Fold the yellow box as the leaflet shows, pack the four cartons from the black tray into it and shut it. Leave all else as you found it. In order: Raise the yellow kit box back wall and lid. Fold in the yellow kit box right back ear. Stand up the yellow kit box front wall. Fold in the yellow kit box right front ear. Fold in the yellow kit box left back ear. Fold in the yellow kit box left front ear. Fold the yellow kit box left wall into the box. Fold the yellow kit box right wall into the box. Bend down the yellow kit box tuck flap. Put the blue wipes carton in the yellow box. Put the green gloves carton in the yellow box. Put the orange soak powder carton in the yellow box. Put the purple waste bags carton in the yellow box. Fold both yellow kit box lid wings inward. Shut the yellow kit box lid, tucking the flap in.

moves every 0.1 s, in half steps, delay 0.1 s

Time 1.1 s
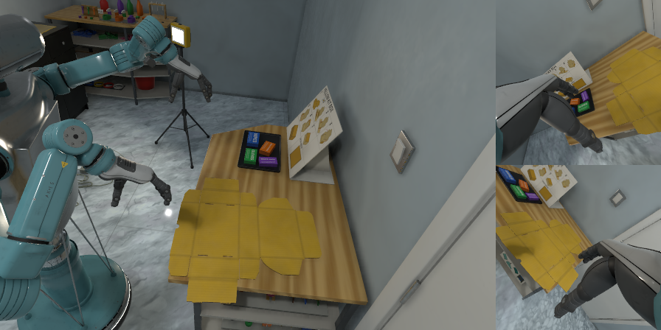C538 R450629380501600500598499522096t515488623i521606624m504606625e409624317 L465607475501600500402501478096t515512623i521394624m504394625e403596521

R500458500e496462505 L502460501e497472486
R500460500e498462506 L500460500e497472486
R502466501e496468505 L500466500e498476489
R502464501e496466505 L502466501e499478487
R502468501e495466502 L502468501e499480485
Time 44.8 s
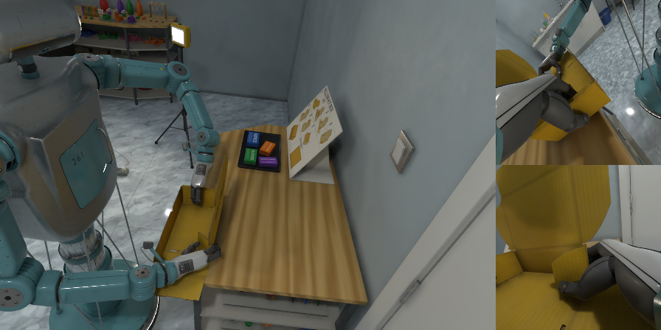C538 R487698397528550582594466489043t528519623i521578625m505578625e383670346 L474694450500600499508501600022t516466623i521430626m505428625e444614527

R490526503487502501500 L500504504t501490497i499514497m500504499
R490530503485502501500 L503504510t501489497i499515496
L503506516t501488496m500504499
L503506516i500516496
R495524502 Lt502488496i500518495m500505498
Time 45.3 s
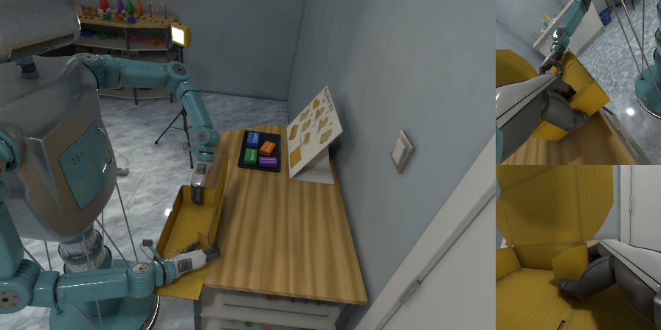C538 R486699397529554579594467488042t532522622i521580625m505579625e382670344 L474694451500600498508502600020t515465622i521430626m504429625e444614528

Lt502488496m500506498
L501504509t502487495i499519494
Lt502486495i499520494
Lt502486494i499520494m500506498
L502502505t502486494
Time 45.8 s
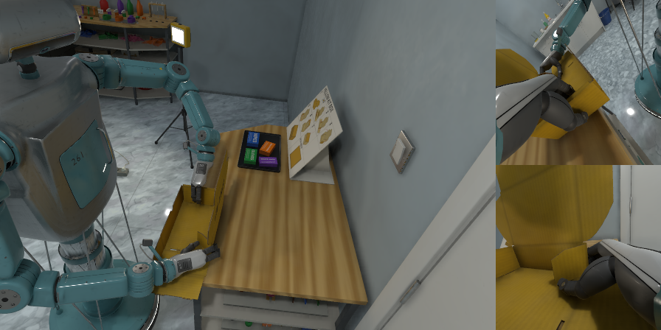C538 R486699397529554579594467488042t532522622i521580625m505579625e382670344 L474694452500600498508502600016t516462622i521432625m504431624e443614528

Lt502484494i499520494m500506499
L500500504t502484494m500506499
L501498503t503483493i500519494
Lt503482492i500519494m500505499
Lt503482492i500518494m500505499
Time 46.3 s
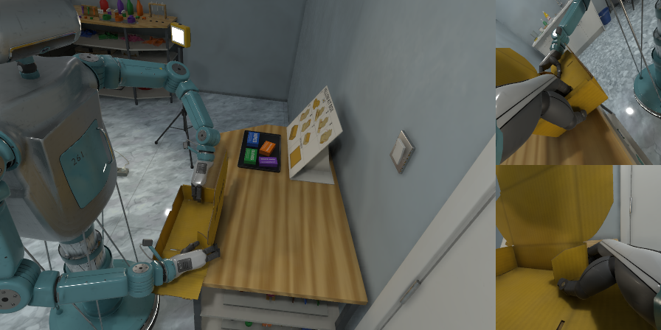C538 R486699397529554579594467488042t532522622i521580625m505579625e382670344 L474694452500600499507501600005t516458621i521440624m504437623e443614529

Lt503481491i499518493
L500496500t503479491i498519493m500505499
L500496500502502501500t503478490i498519492
Lm500505498
Lt503477490i499521492m500506498
hold
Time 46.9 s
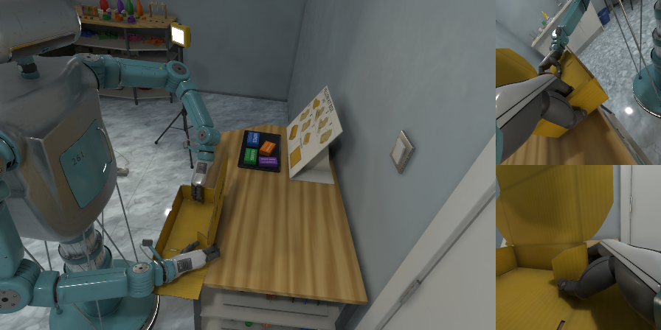C538 R486699397529554579594467489042t532522622i521580625m505579625e382670344 L474694452500600500508500600004t517458622i523440625m504439624e443614528

Lt502479491i497519493
L503500499t501490496i498509497m500502499
L501502498t500500499i500500499m500500499
R497526501 L503502497t500501499i501499499m500499499
L501504496500502500500t500501500i501498500m500498500
L502504494t500501499i500498500m500497500
L502504494500502500500t500502500i500496500m500496501
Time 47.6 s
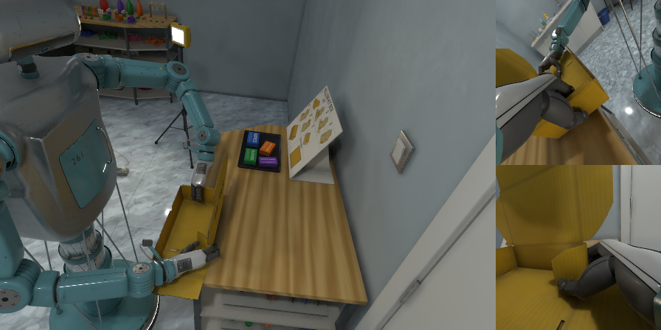C538 R486699397529554579594466489042t532522622i521580625m505579625e382670344 L474694452500600500509500600009t517462623i523438625m504438623e444614528

L503482497t499514501i499491500m500489501
L503450499t499518501i499491500
L503428499t499516501m500494501e498458516
L502426501t499507501i499497500m500500501e496456516
L509446516t500500501e492470516
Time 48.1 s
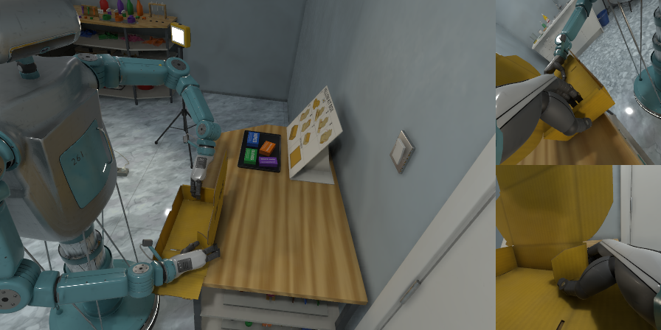C538 R486699397529554579594466489042t532522622i521580625m505579625e382670344 L474685451500600499510500600036t515478624i522429625m504427625e444609530

L519472535m500501500e486488520
L517494534e488498515
hold
L506510502
L504522501
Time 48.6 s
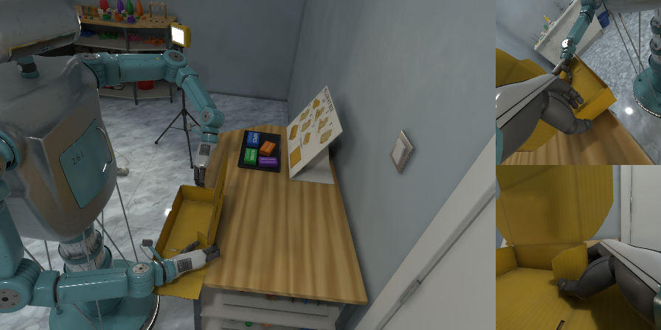C538 R486699397529554579594466489042t532522622i521580625m505579625e382670344 L476677457500600499510501600036t515478625i521428625m504428625e441605533

L503528503
L501530503
L502530505
Lm500498502
R497524501 L502528507i500498501m500497503
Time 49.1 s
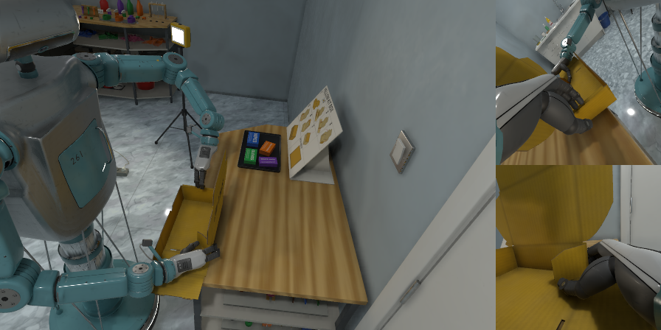C538 R486699397529554579593466489042t532523622i521580625m505579625e382670345 L477680456500600498510502599034t515478625i521429625m504430624e441608533

Lm500496503
Li499497501
Lm499495503
Rt492491502 L502526507i499496501
Rt494496501i500499500m500499500 L500508496504498500500m499494504
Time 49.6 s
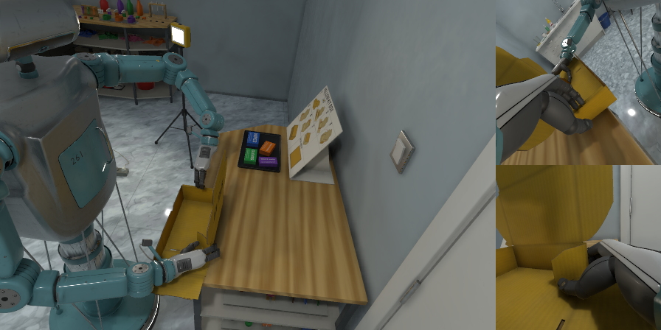C538 R486699397529554579593466488042t532523622i521580625m505579625e382670345 L477680456500600497510503599034t515478625i521429625m504430624e441608533

R499524502t500499500i500501500m500501500 L497482480506494496500
L495474451505488491500i500497501m500493504
Rt498497501i500502500m499502501 L492482424504484484500i500501500m500499500e528466470
R499520502497500503500t498496501i500502500m499503501 L490506419501484479500m501503498e536472456
Rt497493501i500504500m498504501 L491526426500486478500
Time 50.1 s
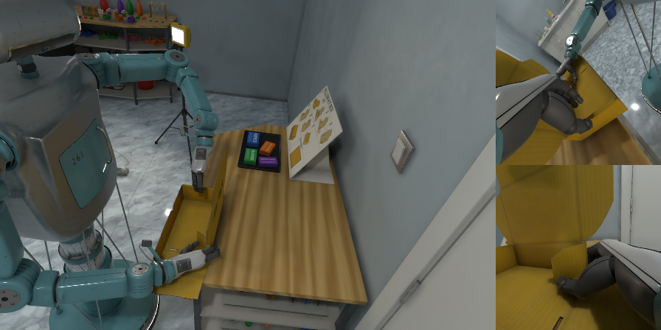C538 R486699397530555578593465489042t535524622i521581625m507581625e381670345 L476677447507600500502500600039t515478625i521425626m504424628e444603530

Rt496492501m498505501 L495548440498488476500
Rt495491502i500501500 L501570458499490470500
R501498503496500505500t493490502i500499500m497503501 L505574476498494476500
R503470503498504506500t493490502 L505562493500496487500
R503456486499506508500t492491502m498500500 L504550501
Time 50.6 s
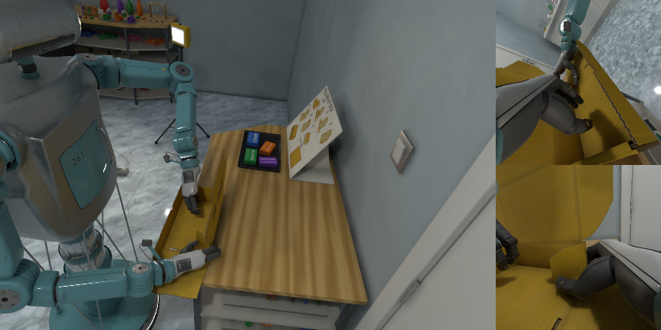C538 R486699398529556578594467489049t535521622i521584625m506586626e381670344 L475690433529596501493501600036t515478625i521427626m504427626e448613521

R500462460500506511500m500498500 L501546503
R497480439499504515500t500501500m501497500 L499536502
R496492430498504516500t503504499 Li501498500
R497498433493502519500t504505499
R495500438484500520500t497500501
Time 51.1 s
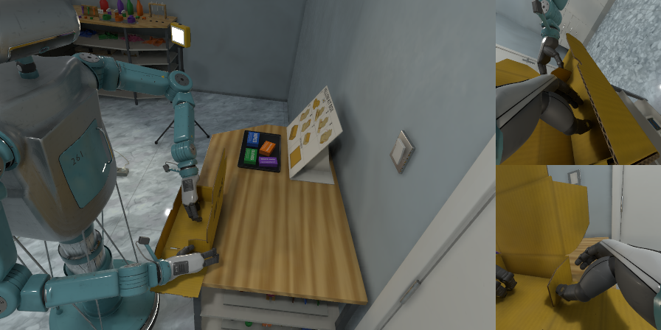C538 R485691387526560576596477485055t529514623i521583625m505584626e379669340 L476696432532595501492502600036t515479625i520430625m504427626e447620520

R493498444477498521500t490497501m499500499 Lt501500500i502497501
R490498452473498522500t488495501 Li502496502
R480498463471498519500t490497501 Li503496502
R466500472470500517500t494498500
R449502481470500517500 Lt501499500i503494502
